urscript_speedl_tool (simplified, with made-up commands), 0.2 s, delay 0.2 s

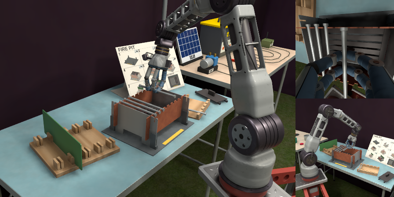R 53 504 1185, -17 94 -28, 53 33 78, 4, tips 18 -10 147, 18 10 146, -18 10 147, -18 -11 147. Base. Camera 681, 3 42 91, 100 -6 0

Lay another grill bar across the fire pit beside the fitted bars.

speedl(in_tool([0.006, -0.011, 0.040, 0.00, 0.00, 0.00]), a=5)
rq_move(255)
set_thumb([0.000, 0.000, 0.000])
set_index([0.000, 0.000, 0.000])
set_middle([0.000, 0.000, 0.000])
set_ring([0.000, 0.000, 0.000])
set_base([0.000, 0.000, 0.00])
